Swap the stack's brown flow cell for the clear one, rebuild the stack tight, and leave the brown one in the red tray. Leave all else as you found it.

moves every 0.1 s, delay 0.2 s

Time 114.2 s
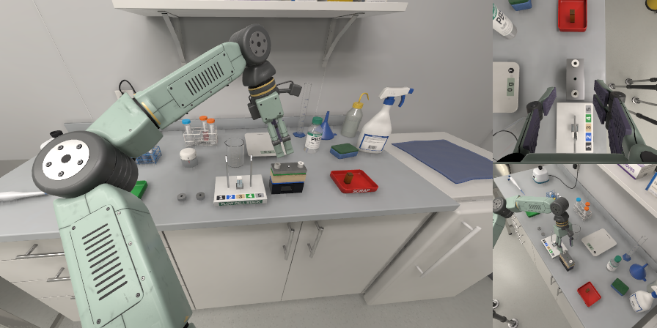C535 R528564364527596502510500400063e451542311

R504517500500500514500
R499509500500500506500
hold
hold
hold
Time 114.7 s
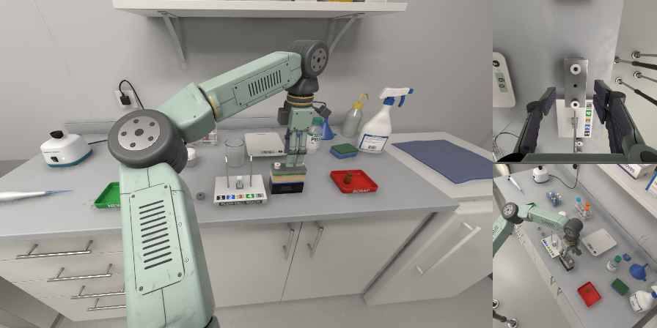C535 R532572364500600500510500400063e462539315

R500508500
R500516500
R500524500
R500528499
R500531499
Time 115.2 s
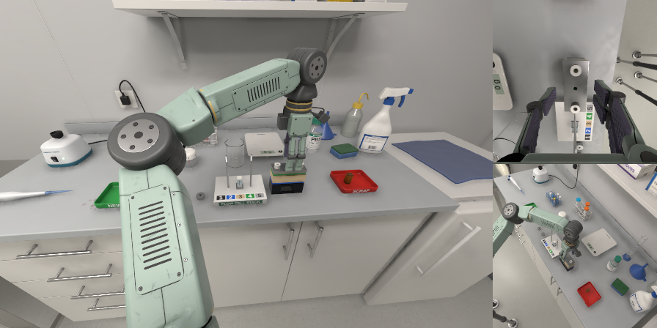C535 R532577364500600500510500401063e461540315

R500530500
R500526500
R500521500
R500515500
R500511500
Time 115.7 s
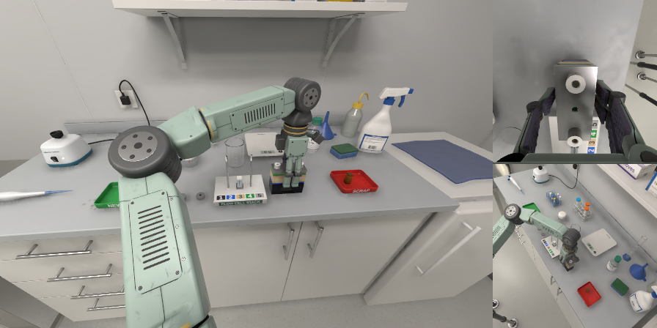C535 R532593364500600500510500401063e457547317

R500505500
hold
hold
R500500500500500500467
hold
hold
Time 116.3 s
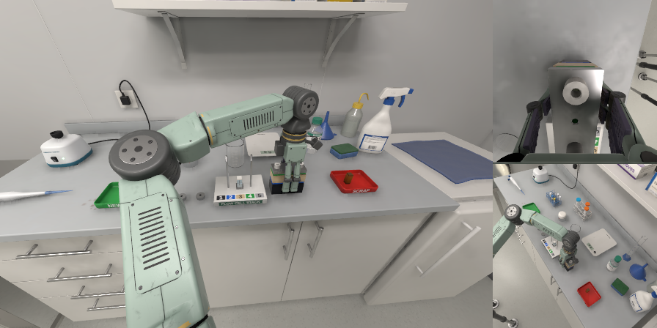C535 R532596364500600500510500401063e456549317

hold
hold
hold
hold
hold
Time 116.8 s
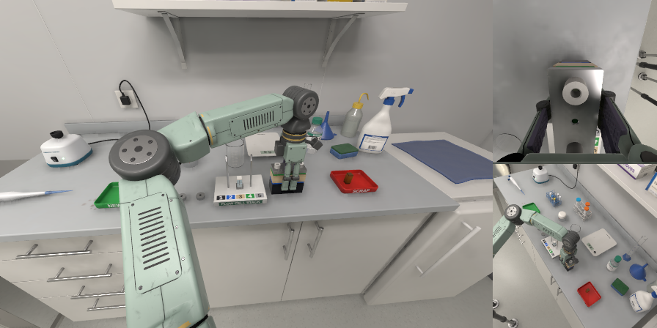C535 R532596364500600500510500400043e456549317

hold
hold
R500493500
R500484500
R499473500
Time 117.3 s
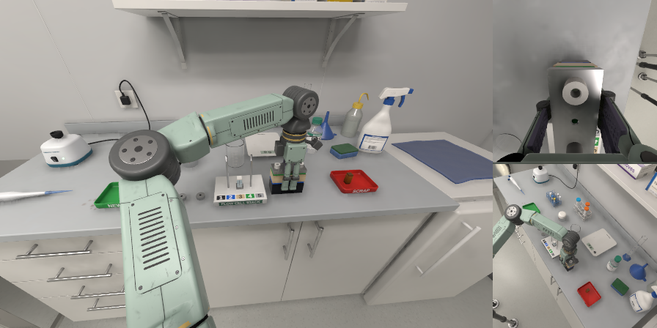C535 R532596364500600500510500400043e456549317

R497465499
R493457499
R490452499
R486450499
R483453498
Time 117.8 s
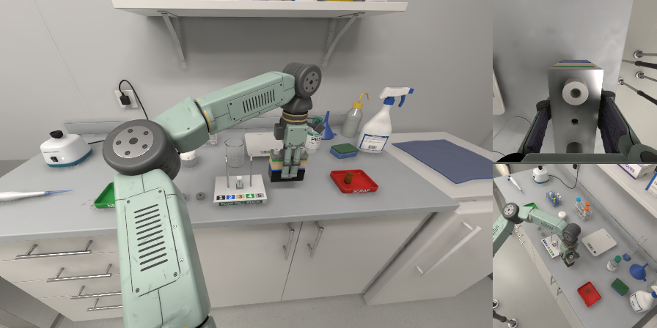C535 R529578364500600500510500400043e458541314

R477456498
R471461497
R464469497
R459479496
R456488496
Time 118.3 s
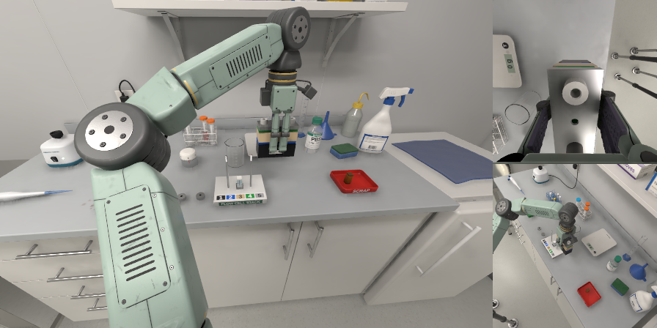C535 R518558363500600500510500400043e457535309

R457495496
R464501496
R472505497
R484508498499501500500
R493508499
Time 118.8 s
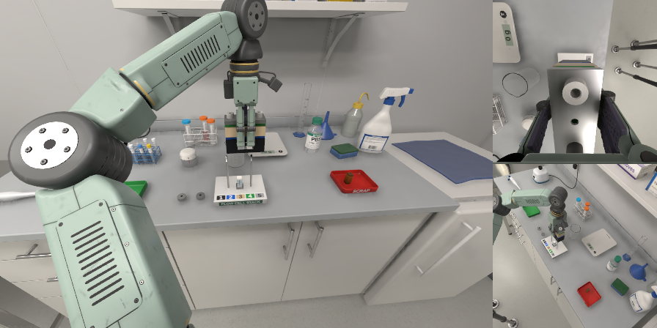C535 R496556360500600500510500401043e443536300

R499504500
hold
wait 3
R500498499
R500500499
R500501499
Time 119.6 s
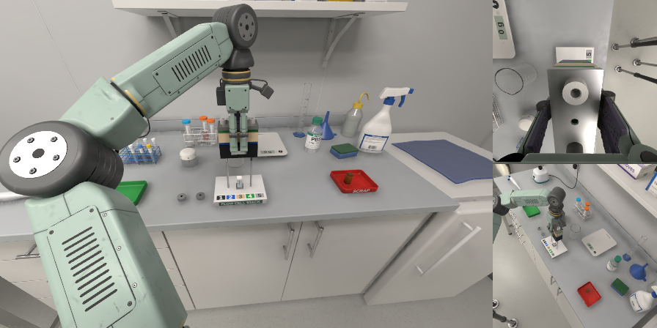C535 R494559360500600499509499400043e441537299

R500501499
R500501499
R500501500
R499501500
R500500500
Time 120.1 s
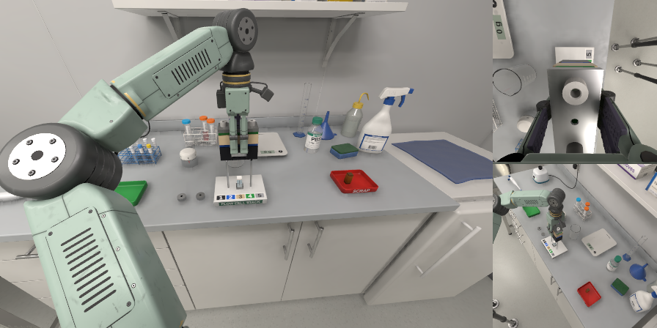C535 R494561360500600499509499400043e440538299

R500499499
R500498499501500500500
hold
hold
R500504500
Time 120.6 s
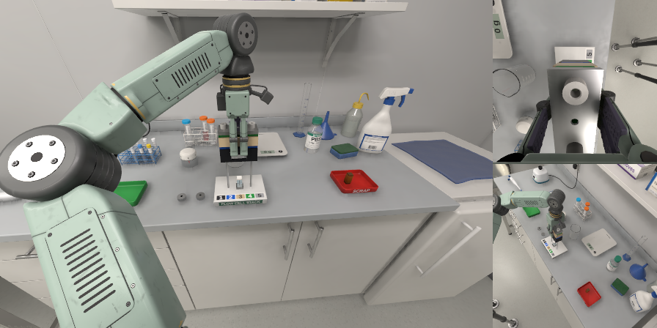C535 R494562360500600500509500400043e439539299

R500512500
R500518500
R500520499
R500522500
R500521500
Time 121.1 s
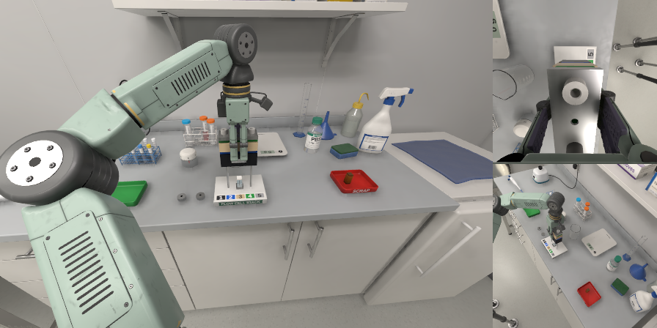C535 R494568360500600500509500400043e436542299

R500518500
R500515499
R500514499
R500513500
R500513500
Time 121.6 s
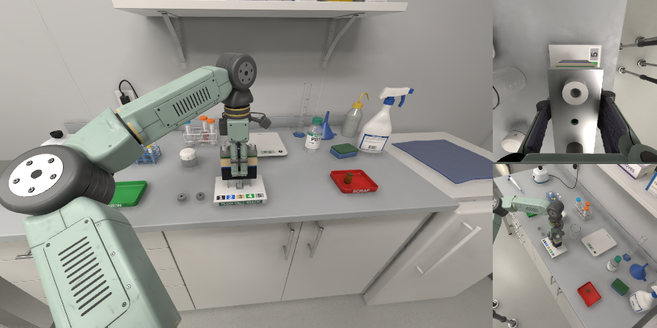C535 R494580360500600500509500400043e433547299

R500512500
R500511499
R500510499
R500507500
R500505500
